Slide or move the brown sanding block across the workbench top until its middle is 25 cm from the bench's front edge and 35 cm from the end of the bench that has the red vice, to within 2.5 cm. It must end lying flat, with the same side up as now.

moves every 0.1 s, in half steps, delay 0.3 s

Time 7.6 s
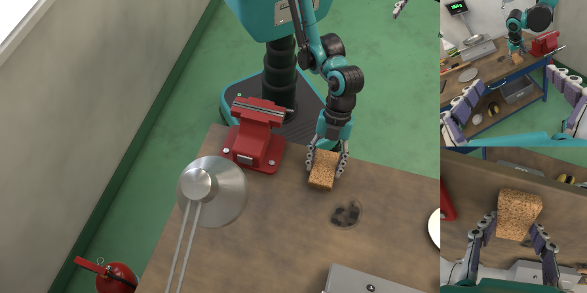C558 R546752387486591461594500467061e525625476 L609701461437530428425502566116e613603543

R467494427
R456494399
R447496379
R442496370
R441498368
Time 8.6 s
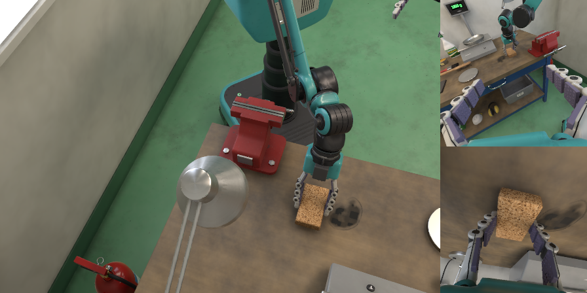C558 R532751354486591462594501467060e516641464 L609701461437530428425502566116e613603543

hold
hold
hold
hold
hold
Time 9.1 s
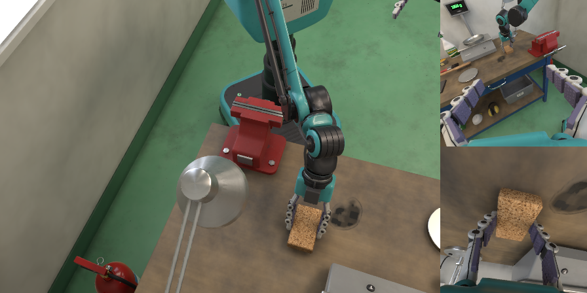C558 R528752346486591461594500467060e514647461 L609701461437530428425502566116e613603543

R498500501500500500528
hold
hold
hold
hold
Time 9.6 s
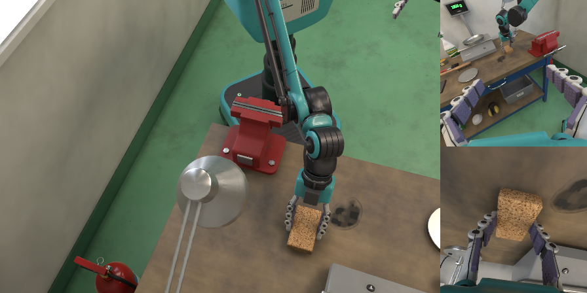C558 R528752345486591461594500467061e514647461 L609701461437530428425502566116e613603543

hold
R502490506
R503482508
R505462515498500501511
R508438525
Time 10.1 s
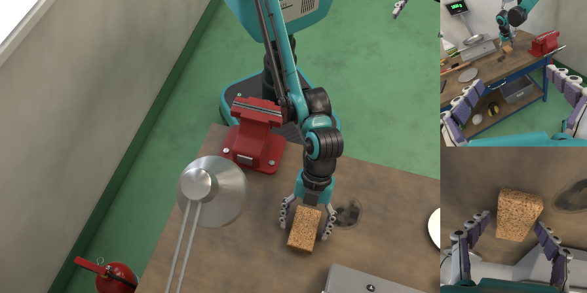C558 R528752345486591461594500467088e514647461 L609701461437530428425502566116e613603543

R511414534500500500522
R512396542
R512392542500500500511
R511400539
R510418530
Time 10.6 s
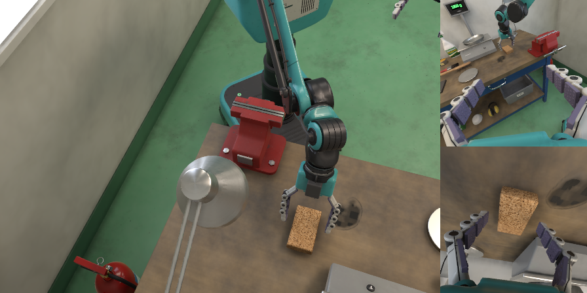C558 R529743349486591461594500467111e515637465 L609701461437530428425502566116e613603543

R507440521
R504462513
hold
R499488504
hold
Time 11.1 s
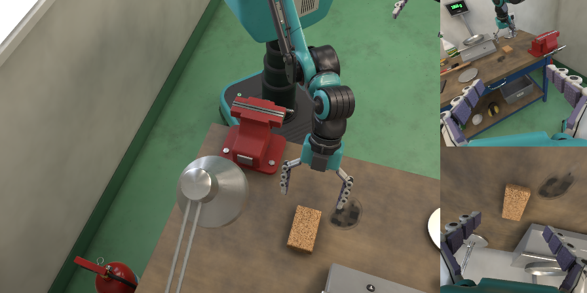C558 R531726355486591461594500467116e514625472 L609701461437530428425502566116e613603543

hold
hold
hold
hold
hold
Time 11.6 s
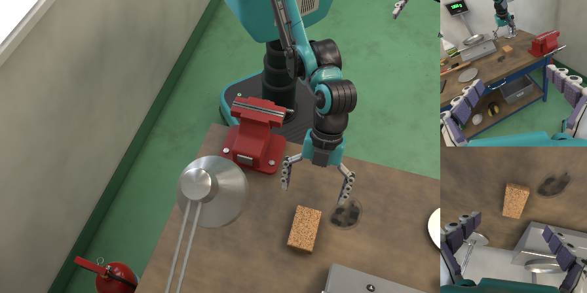C558 R532725355486591461594500467116e514624472 L609701461437530428425502566116e613603543

hold
hold
hold
hold
hold
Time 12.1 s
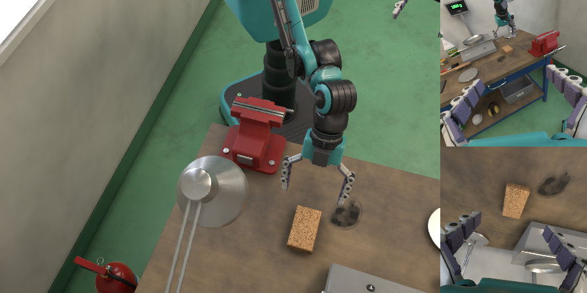C558 R532725355486591461594500467116e514624472 L609701461437530428425502566116e613603543

hold
hold
hold
hold
hold
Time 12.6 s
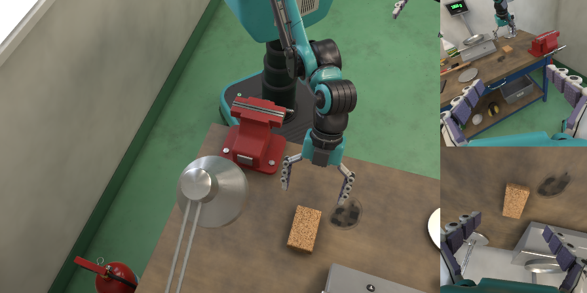C558 R532725355486591461594500467116e514624472 L609701461437530428425502566116e613603543

hold
hold
hold
hold
hold
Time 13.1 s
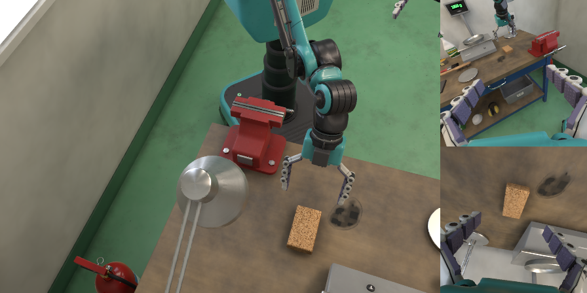C558 R532725355486591461594500467116e514624472 L609701461437530428425502566116e613603543

done
